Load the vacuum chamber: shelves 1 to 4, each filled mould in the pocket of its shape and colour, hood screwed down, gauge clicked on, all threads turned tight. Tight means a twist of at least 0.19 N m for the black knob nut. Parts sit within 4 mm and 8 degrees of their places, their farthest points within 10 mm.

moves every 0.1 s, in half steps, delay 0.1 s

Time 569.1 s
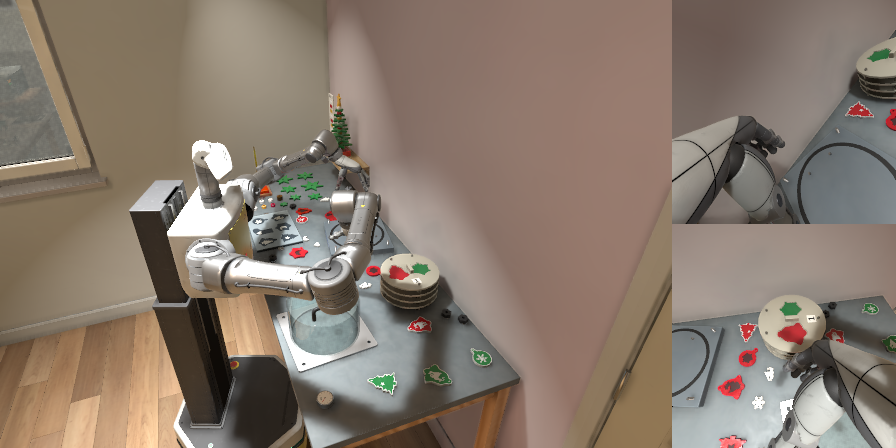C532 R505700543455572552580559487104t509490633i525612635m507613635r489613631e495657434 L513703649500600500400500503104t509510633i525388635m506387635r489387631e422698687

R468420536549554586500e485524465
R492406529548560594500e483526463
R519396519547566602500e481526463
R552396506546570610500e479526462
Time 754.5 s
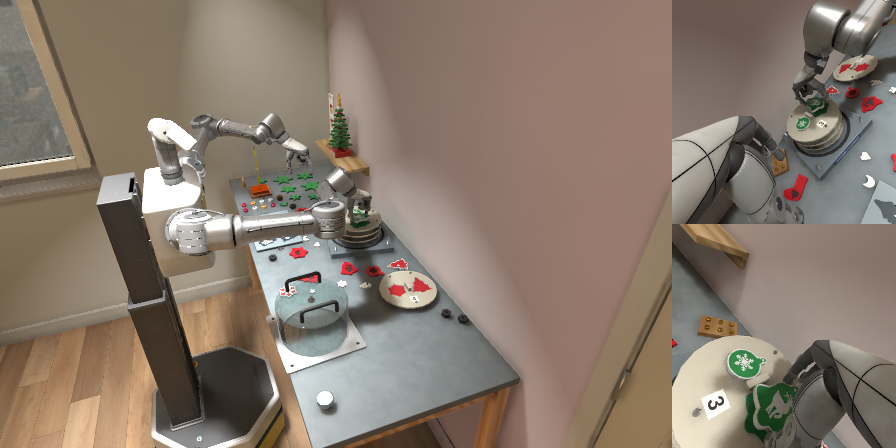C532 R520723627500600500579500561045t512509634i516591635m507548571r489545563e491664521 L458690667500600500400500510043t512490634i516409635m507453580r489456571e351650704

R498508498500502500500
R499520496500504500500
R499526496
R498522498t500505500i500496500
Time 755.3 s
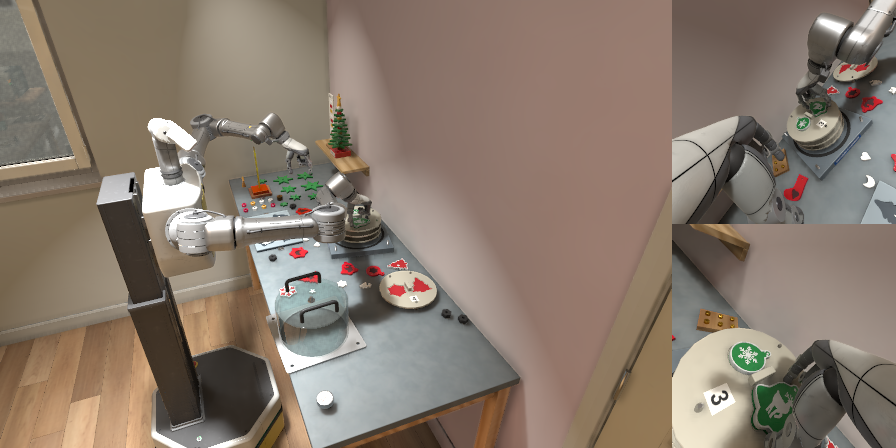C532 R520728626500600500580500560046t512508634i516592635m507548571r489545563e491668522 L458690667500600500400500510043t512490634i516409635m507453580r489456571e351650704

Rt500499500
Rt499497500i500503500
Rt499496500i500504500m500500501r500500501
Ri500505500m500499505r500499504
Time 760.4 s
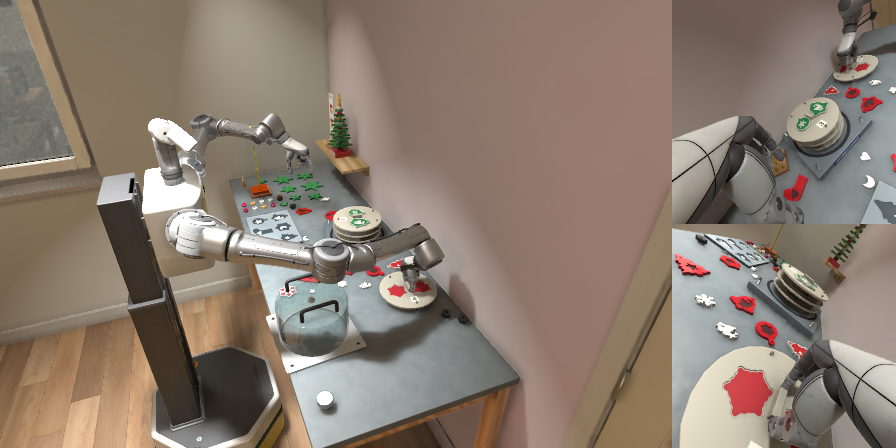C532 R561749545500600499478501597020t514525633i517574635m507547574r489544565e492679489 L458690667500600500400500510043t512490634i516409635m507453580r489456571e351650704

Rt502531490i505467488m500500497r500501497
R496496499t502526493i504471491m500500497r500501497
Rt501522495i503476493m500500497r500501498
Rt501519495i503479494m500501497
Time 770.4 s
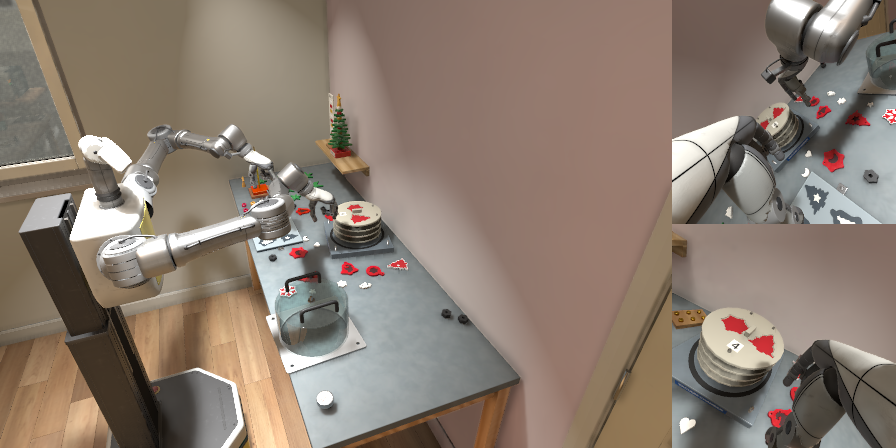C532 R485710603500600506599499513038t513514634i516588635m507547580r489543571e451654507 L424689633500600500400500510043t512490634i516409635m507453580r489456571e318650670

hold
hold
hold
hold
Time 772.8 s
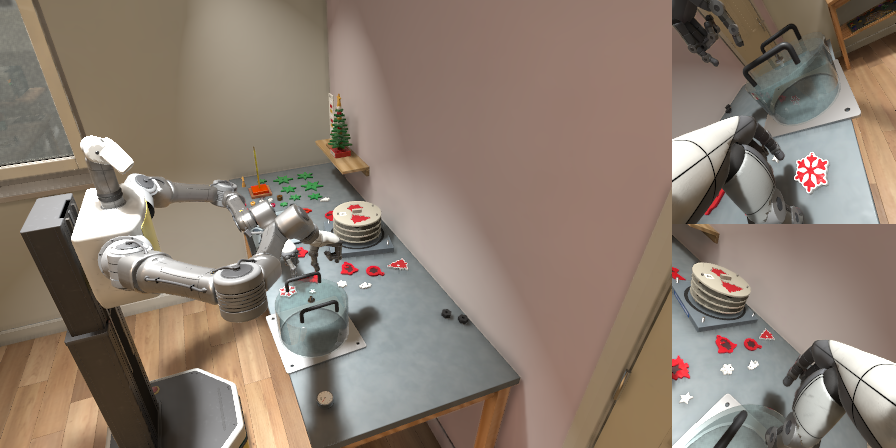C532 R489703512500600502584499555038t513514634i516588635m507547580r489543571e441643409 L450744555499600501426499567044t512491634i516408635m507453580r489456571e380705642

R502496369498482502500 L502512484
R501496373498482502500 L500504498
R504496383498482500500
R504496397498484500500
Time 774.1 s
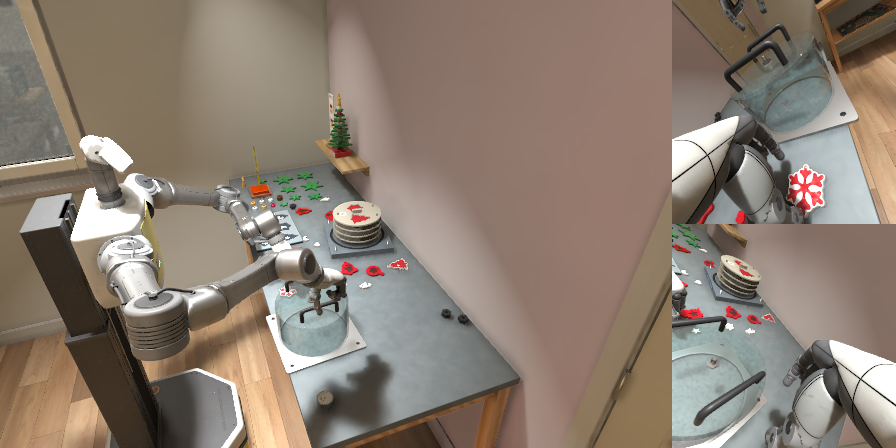C532 R491702471500600500571500570038t513514634i516588635m507547580r489543571e416636387 L451747552500600500428500569044t512491634i516408635m507453580r489456571e380707640

L492534499498492498500
L494536499498492498500t500501500i500502500
L496532501t500498500i500505500
L498526502i500505500
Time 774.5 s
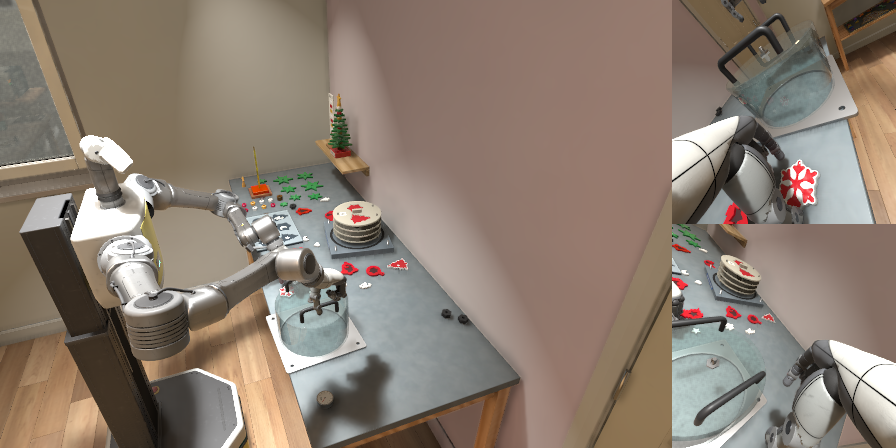C532 R491702471500600500571500570038t513514634i516588635m507547580r489543571e416636387 L450754552501600499424502565044t512491634i516409635m507453580r489456571e376713638

L498514502i500505500
Lt500498500i500505500
Li500505500
Lt500498500i500505500
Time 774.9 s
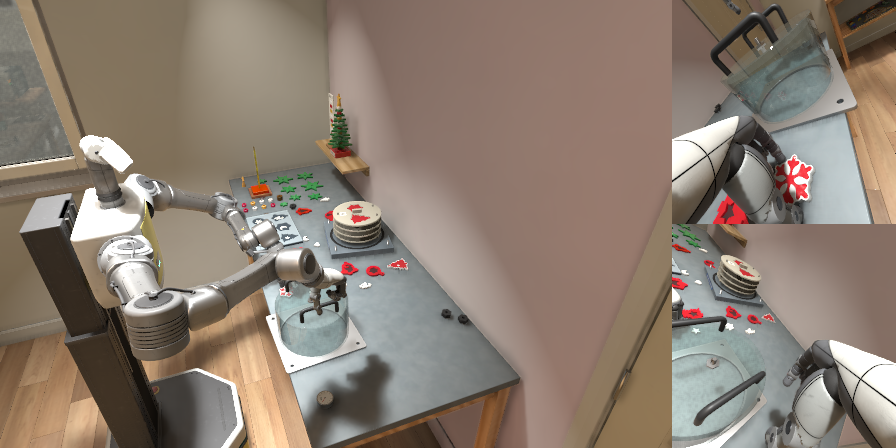C532 R491702471500600500571500570038t513514634i516588635m507547580r489543571e416636387 L450756552501600499424502565039t512489634i516414635m507453580r489456571e376714638

Li500501500
Li501503500r500500499
Lt500496500i501505500m500500497r500500497
Lt500496500
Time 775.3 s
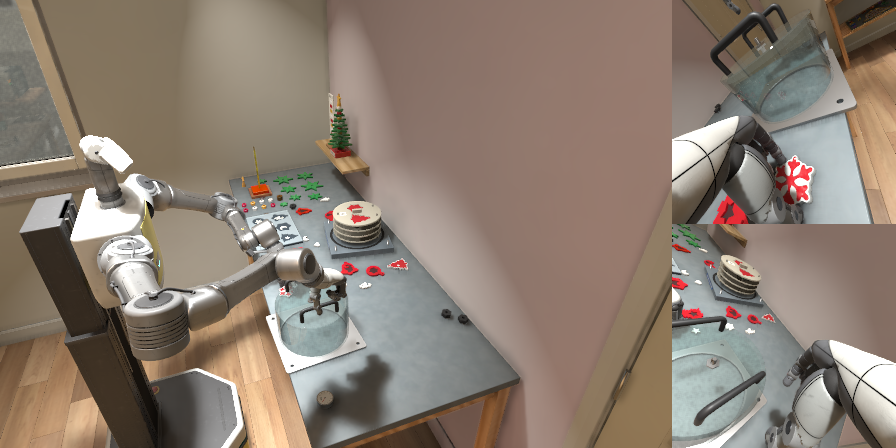C532 R491702471500600500571500570038t513514634i516588635m507547580r489543571e416636387 L450756552501600499424502565037t512489634i517417636m507453579r489456570e376714638

Lt500494499i500506499m500500496r500500497
Lt500494500i500506499m500500497r500500497
Lt500494500m500500497r500500497
Lt500494500m500500497r500499497
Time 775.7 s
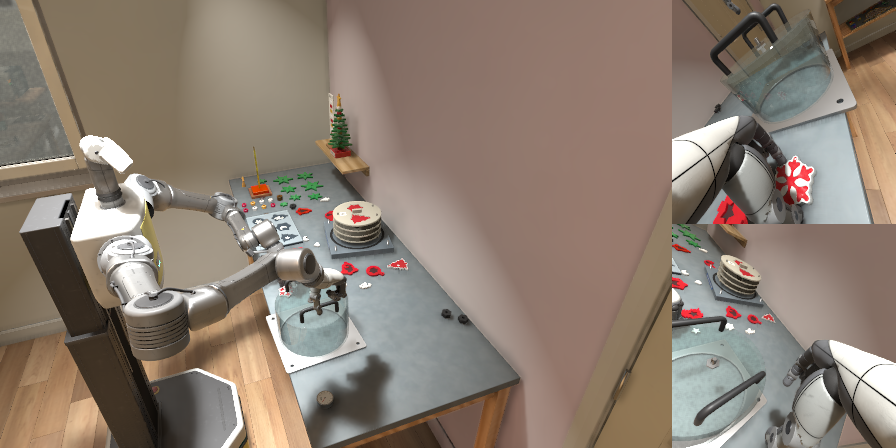C532 R491702471500600500571500570038t513514634i516588635m507547580r489543571e416636387 L450756552501600499424502565037t512489634i516418635m507453575r489456567e376714638

L498498500
L498486500
L500472502m500499499r500499499
L504452513502496500500
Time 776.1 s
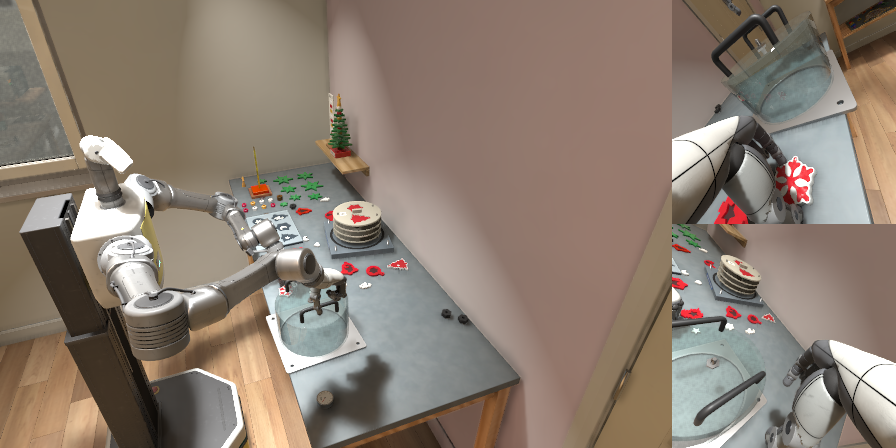C532 R491702471500600500571500570038t513514634i516588635m507547580r489543571e416636387 L450754552501600499424502565037t512489634i516418635m507453572r489455564e377713638

L514438526504490503500
L536434554502478502500
L554436581500466502500e508452526
L562440597500460500500
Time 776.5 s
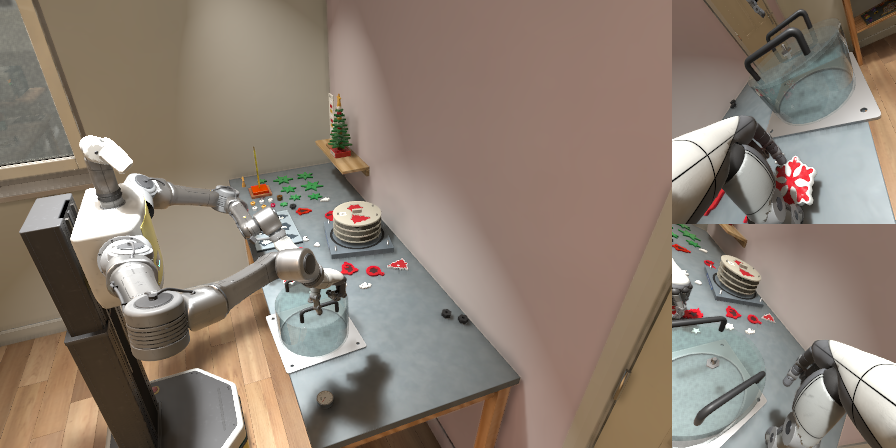C532 R491702471500600500571500570038t513514634i516588635m507547580r489543571e416636387 L455743559500600500418500557037t512489634i516418635m507452572r489454564e379707641

L564438599500460498500
L564440599500460498500
L564440599500460500500
L564440599502458500500
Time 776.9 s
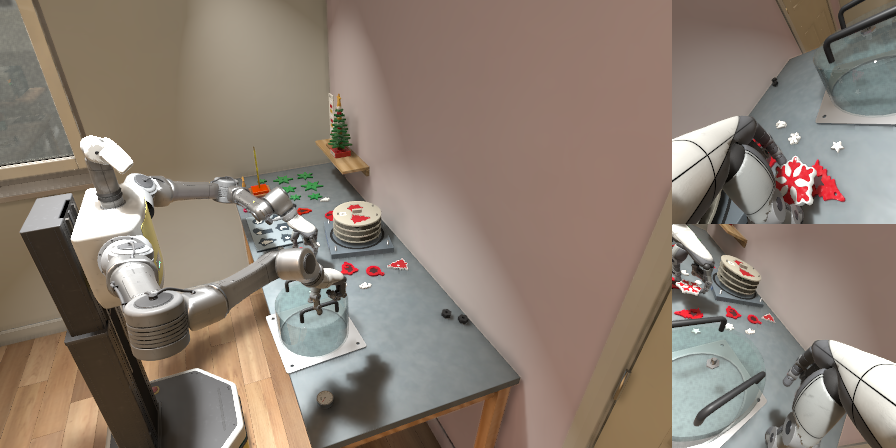C532 R491702471500600500571500570038t513514634i516588635m507547580r489543571e416637387 L471730582500600500404500528037t512489634i516418635m507452572r489454564e380696646

L564440597502458498500
L564440597502460498500
L564444599500460498500
L567452601500458498500
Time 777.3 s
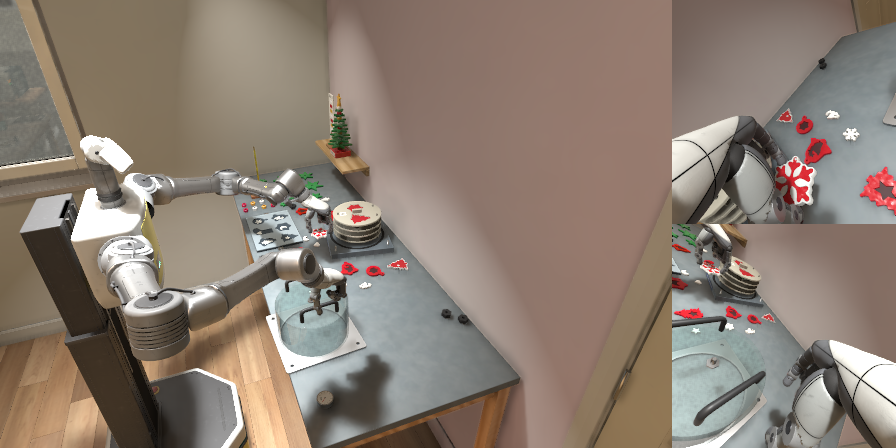C532 R491702471500600500571500570038t513514634i516588635m507547580r489543571e416637387 L483719599500600500400500503037t512489634i516418635m507452572r489454564e383690646

L569466604502456498500e535464481
L571478606502456498500
L570484608502456498500
L570492610502456498500
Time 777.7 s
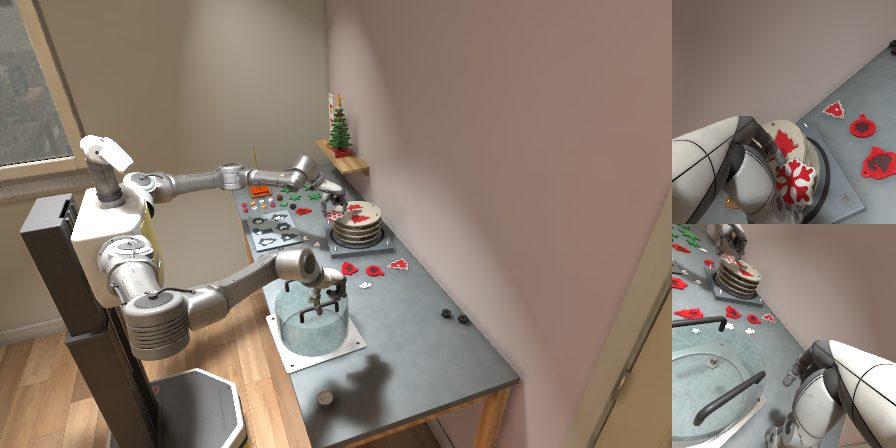C532 R491702471500600500571500570038t513514634i516588635m507547580r489543571e416636387 L499713623499600499405499469037t512489634i516418635m507452572r489454564e391682642

L570494608502456498500
L564504597502458498500
L556508583504464499500
L539510561504474499500
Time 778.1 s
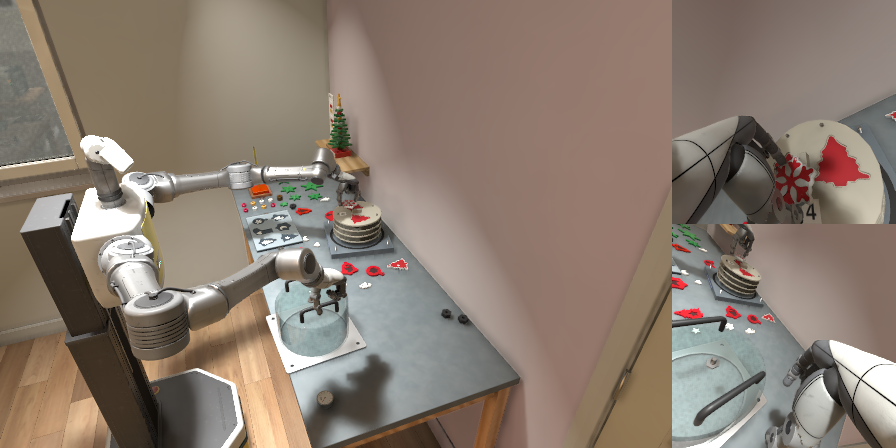C532 R491702471500600500571500570038t513514634i516588635m507547580r489543571e415636387 L511713641499600498416498445037t512489634i516418635m507452572r489454564e400677633

L522506540505484497500
L507504519
hold
hold
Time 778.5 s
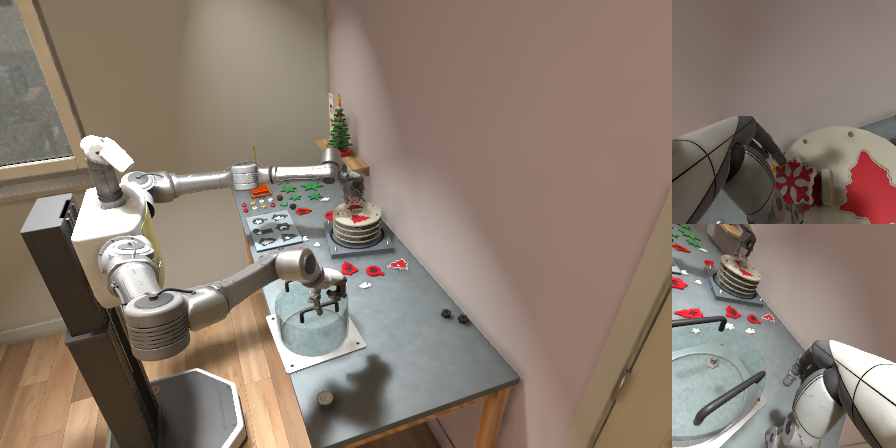C532 R491702471500600500571500570038t513514634i516588635m507547580r489543571e415636387 L516714649500600500422500437037t512489634i516418635m507452572r489454564e407674623

hold
hold
hold
L498506502500496500500
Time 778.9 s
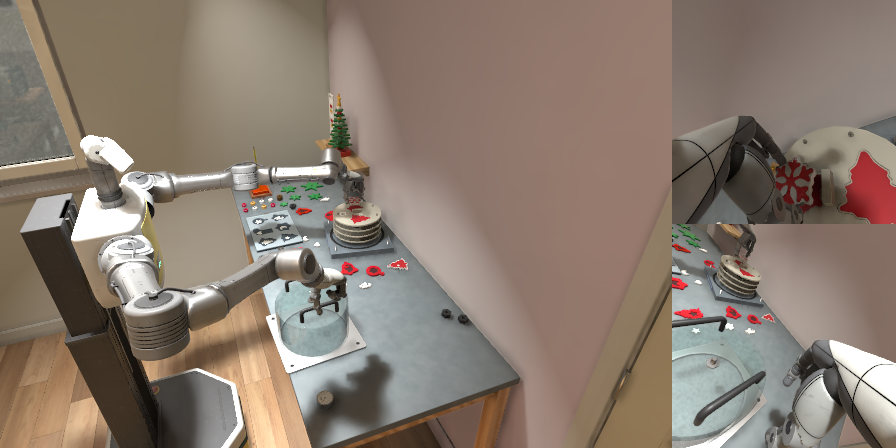C532 R491702471500600500571500570038t513514634i516588635m507547580r489543571e415636387 L516714648500600501422501437037t512489634i516418635m507452572r489454564e407674623

L499514506
L500522502500496500500
L498526502
L496524499
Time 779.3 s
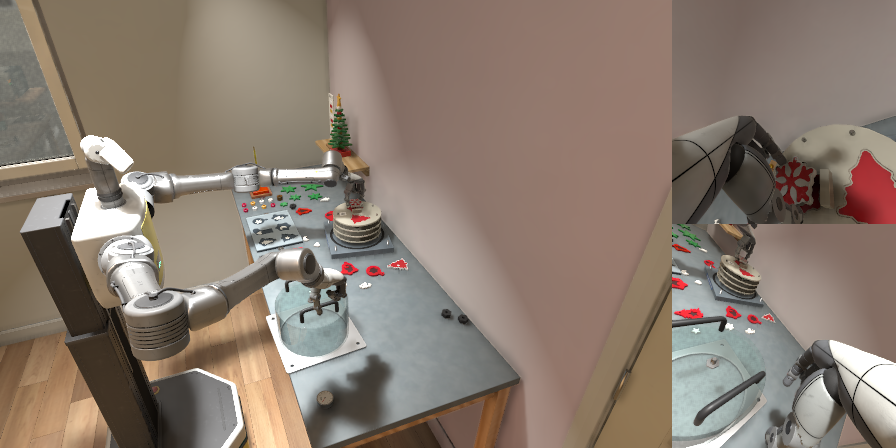C532 R491702471500600500571500570038t513514634i516588635m507547580r489543571e415636387 L517718649500600500424500435037t512489634i516418635m507452572r489454564e408674621

R496498501 L494518499t500495500i500504500
L494510499t500498500i500501500
Lt500501500i500499500
hold
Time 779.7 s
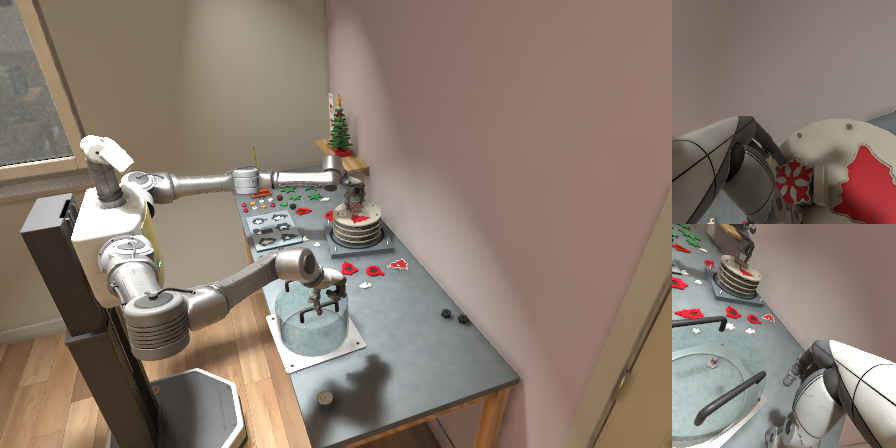C532 R491702471500600500571500570038t513514634i516588635m507547580r489543571e415636387 L517722649500600501424500435038t512489634i516417636m507452572r489454564e409677620

Lt500501500
Lt500501500i500499500
Lt499503500i500497500
Lt499504500i500496500m500500501r500500501
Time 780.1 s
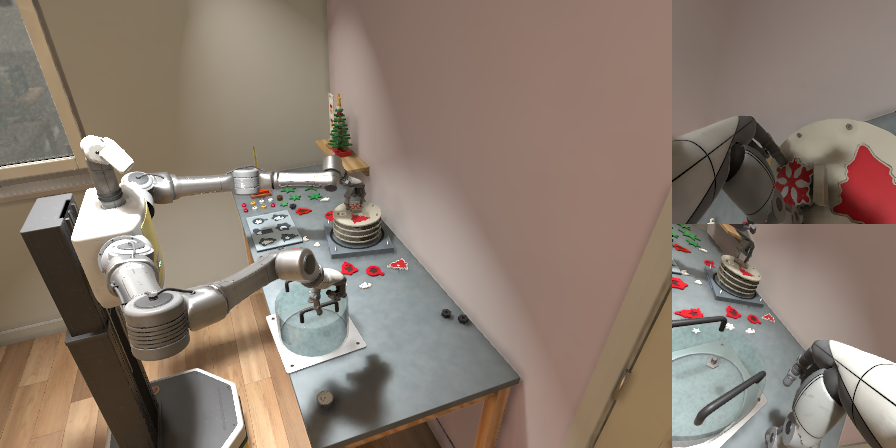C532 R491703471500600500571500570038t513514634i516588635m507547580r489543571e415636387 L517722649500600501424500435040t512490634i516416636m507452572r489454564e409677620

Lt499502500i500493500m500501504r500501504
Lm500501506r500501505
Lt500498500m500500506r500501505
Lr500501504
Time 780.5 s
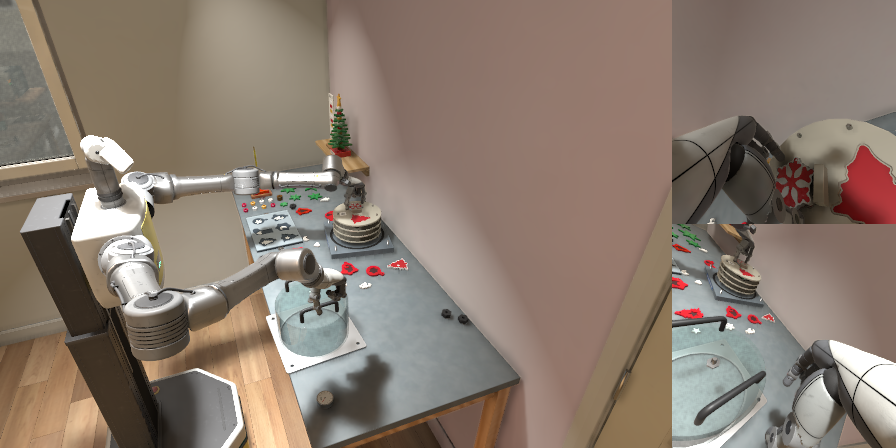C532 R491702471500600500571500570038t513514634i516588635m507547580r489543571e415636387 L517722649500600501424500435045t511493634i516409636m507453577r489455568e409677620

L492498501t500497500m500500502
hold
hold
L494498499
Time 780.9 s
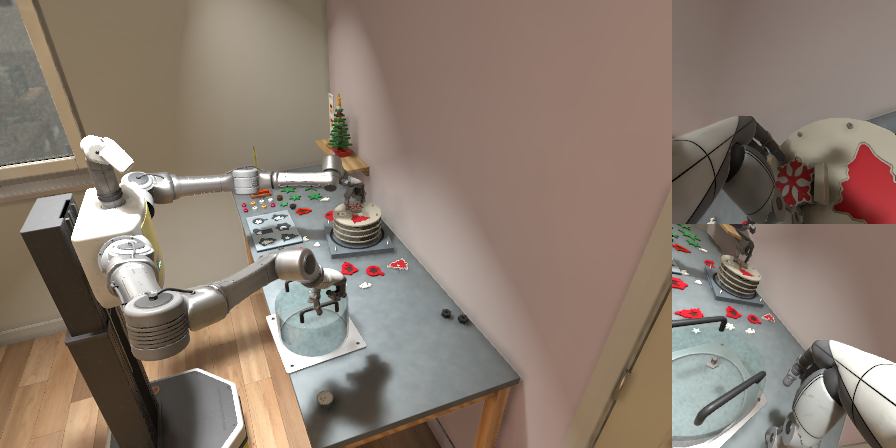C532 R491702471500600500571500570038t513514634i516588635m507547580r489543571e415636387 L517722649500600501424500435043t512490634i516409636m507453580r489456571e408677621

hold
L494490499
L494476499498500500500
L477466492
L442466481
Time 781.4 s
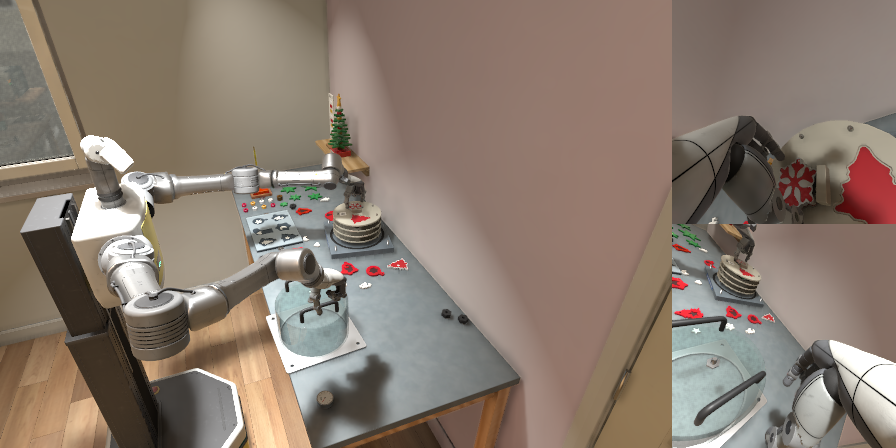C532 R491703471500600500571500570038t513514634i516588635m507547580r489543571e415636387 L516718648500600500424500435043t512490634i516409636m507453580r489456571e407676623

L407472474
L380480463
L367488455e410538583
L364492453
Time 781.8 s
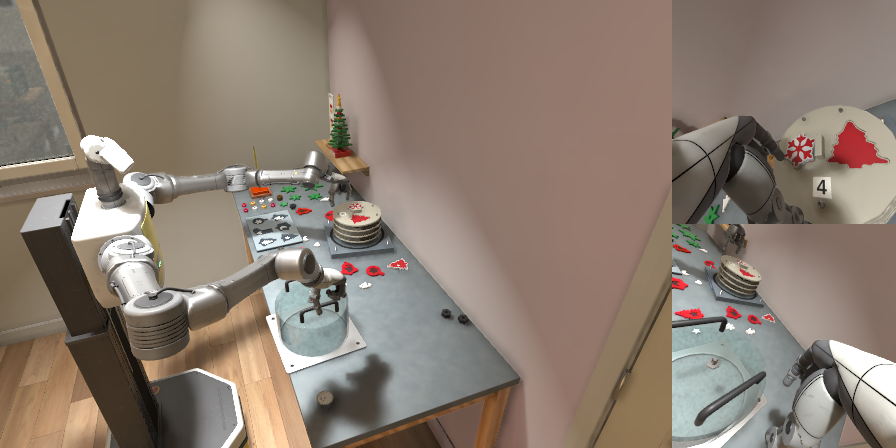C532 R491702472500600500571500570038t513514634i516588635m507547580r489543571e415636387 L498714642501600501424501435043t512490634i516409636m507453580r489456571e394683639

L369492456
L379494459
L398494466
L427496475
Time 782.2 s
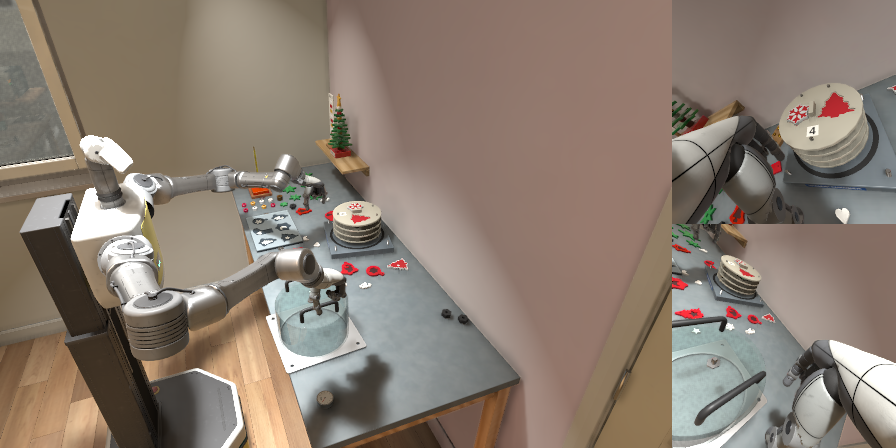C532 R491702471500600500571500570038t513514634i516588635m507547580r489543571e415636387 L471712633502600501424502435043t512490634i516409636m507453580r489456571e373690653

L458498485
hold
hold
L498498500
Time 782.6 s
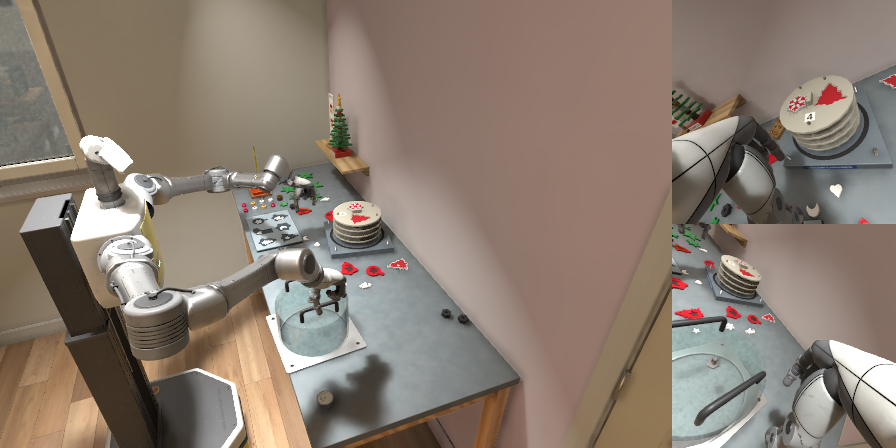C532 R491703471500600500571500570038t513514634i516588635m507547580r489543571e416637387 L465712631500600500424500435043t512490634i516409636m507453580r489456571e371691654

hold
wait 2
L500500502
hold
hold
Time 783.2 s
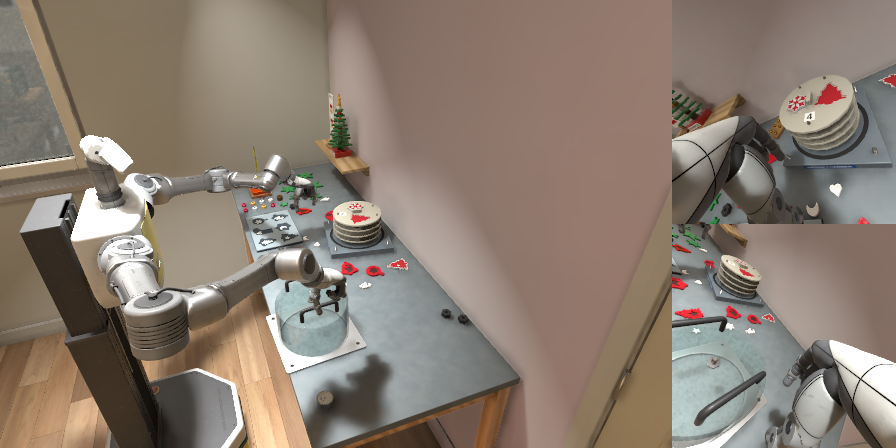C532 R491702471500600500571500570038t513514634i516588635m507547580r489543571e416637387 L466712631500600500424500435043t512490634i516409636m507453580r489456571e371691654

hold
B502500500
B509500500
B519500500
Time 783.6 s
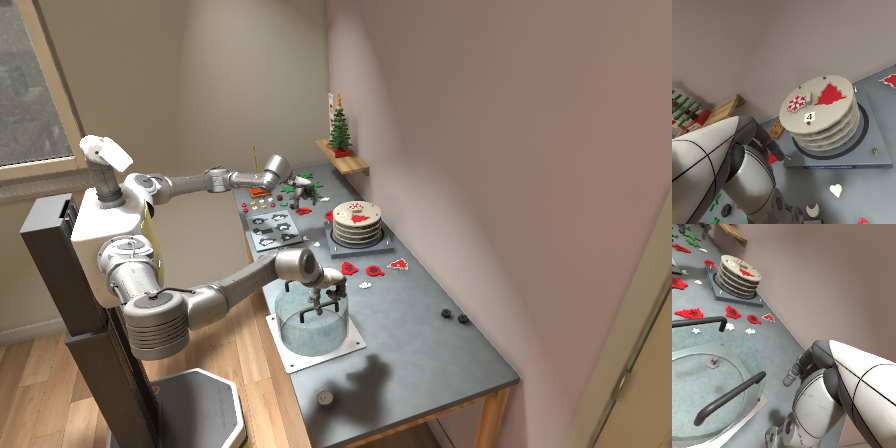C532 R491702472500600500571500570038t513514634i516588635m507547580r489543571e417637388 L466712631500600500424500435043t512490634i516409636m507453580r489456571e372691655

B530501500
B539501500
B547501499
B551501499
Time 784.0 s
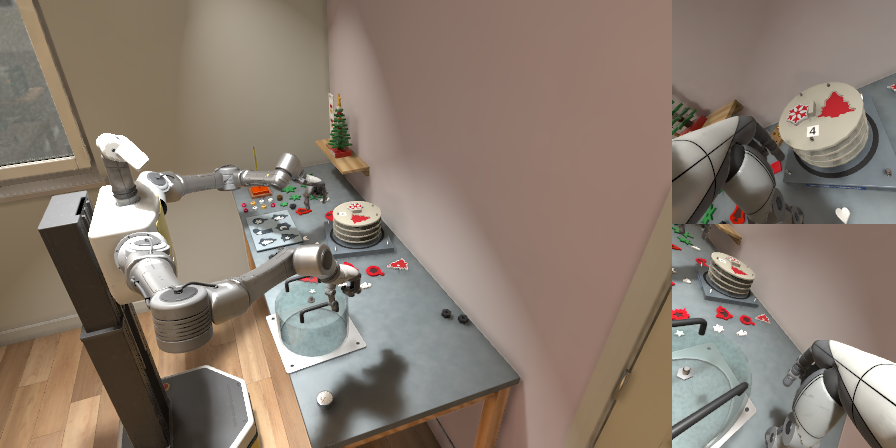C532 R503703476500600500571500570038t513514634i516588635m507547580r489543571e426637391 L478712636500600500424500435043t512490634i516409636m507453580r489456571e382691658

L496496499 B554501500
B554501500
B551501500
B546501499
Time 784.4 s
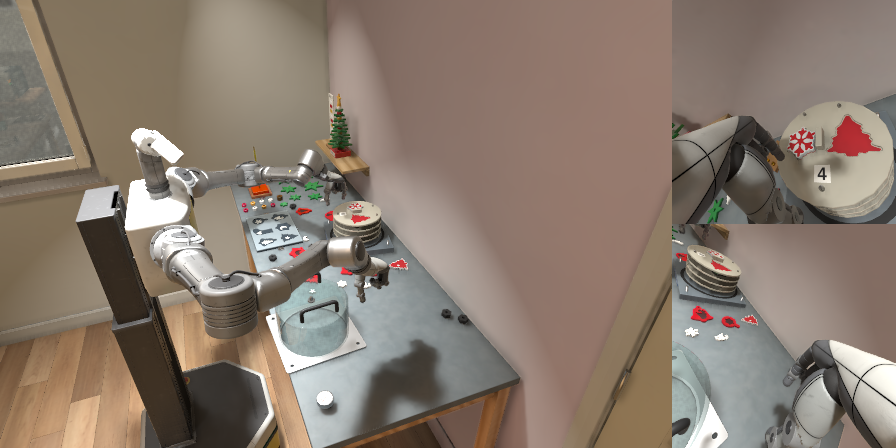C532 R526703485500600500571500570038t513514634i516588635m507547580r489543571e451637400 L502712644500600500424500436043t512490634i516409636m507453580r489456571e407691668

B538501500
B530500500
B519500500
hold
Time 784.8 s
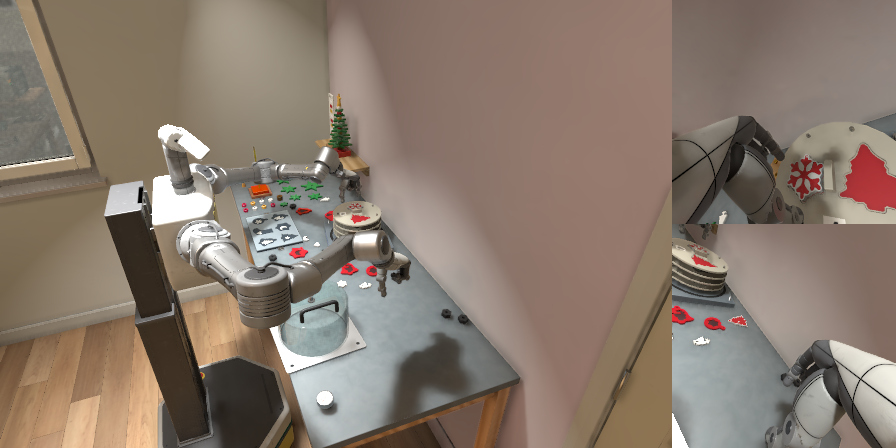C532 R538703489500600500571500570038t513514634i516588635m507547580r489543571e461636404 L513712648500600500424500435043t512490634i516409636m507453580r489456571e417691672

hold
hold
hold
hold
